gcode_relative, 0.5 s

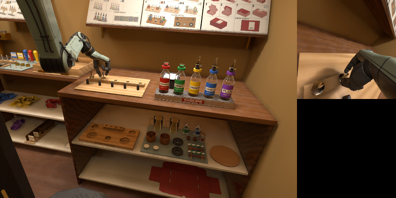R 514 339 70, 5 -1 -100, 97 -24 5, 9, tips 19 36 149, 21 76 150, 8 52 90, -13 48 80. Base. Camera -76 -617 439, 66 60 -45, 69 -72 4

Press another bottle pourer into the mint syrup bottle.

G91 G1 X-0.1 Y-0.2 Z-6.4 A0.0 B0.0 C0.0 S6.8
M100 (thumb) 0.0 3.0 0.0
M100 (index) -1.1 -1.1 0.0
